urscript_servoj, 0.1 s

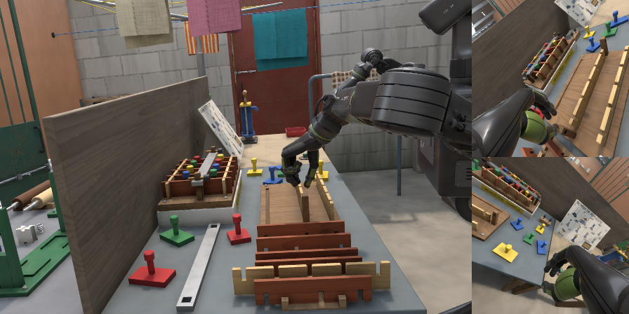R joints 98 109 -62 122 -82 85 -164, 302 -451 214, 0 0 -100, 100 0 0, 15, tips 15 32 124, 24 62 126, 6 62 126, -10 40 66, -22 39 60. L joints 122 54 -111 134 72 -60 65, 408 129 135, 5 -3 -100, -92 39 -6, 14, tips 15 -32 124, 24 -62 125, 7 -61 125, -10 -41 66, -21 -39 60. Torso joints 280. Base. Camera 304 1047 436, 27 -93 -24, -96 -26 -9
servoj([1.7067, 1.8967, -1.0871, 2.1363, -1.4377, 1.4845, -2.8678]) # right
rq_move(215) # right
set_thumb([0.015, 0.032, 0.124]) # right
set_index([0.024, 0.062, 0.126]) # right
set_middle([0.006, 0.062, 0.126]) # right
set_ring([-0.010, 0.040, 0.066]) # right
set_little([-0.022, 0.039, 0.060]) # right
servoj([2.1326, 0.9466, -1.9325, 2.3350, 1.2488, -1.0423, 1.1293]) # left
rq_move(218) # left
set_thumb([0.015, -0.032, 0.124]) # left
set_index([0.024, -0.062, 0.125]) # left
set_middle([0.007, -0.061, 0.125]) # left
set_ring([-0.010, -0.041, 0.066]) # left
set_little([-0.021, -0.039, 0.060]) # left
set_torso([0.280])
set_base([0.000, 0.000, 0.0000])

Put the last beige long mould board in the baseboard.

servoj([1.7055, 1.8991, -1.0908, 2.1376, -1.4399, 1.4804, -2.8689]) # right
set_ring([-0.010, 0.041, 0.066]) # right
set_little([-0.021, 0.039, 0.060]) # right
servoj([2.1517, 1.2073, -1.9670, 2.3073, 1.4639, -0.9302, 0.5803]) # left
set_thumb([0.015, -0.032, 0.125]) # left
set_ring([-0.010, -0.040, 0.066]) # left
set_torso([0.281])
set_base([0.000, 0.000, 0.0001])
